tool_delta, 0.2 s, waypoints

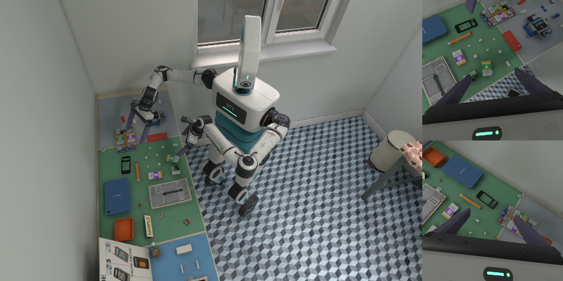R -366 1132 961, -38 86 -33, -66 0 75, 128. L -107 1157 921, -46 87 16, 14 -11 98, 128. Base. Camera 2122, 4 77 63, 100 -5 0

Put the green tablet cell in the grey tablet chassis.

R500500501 L507490501507502504500 B500500500
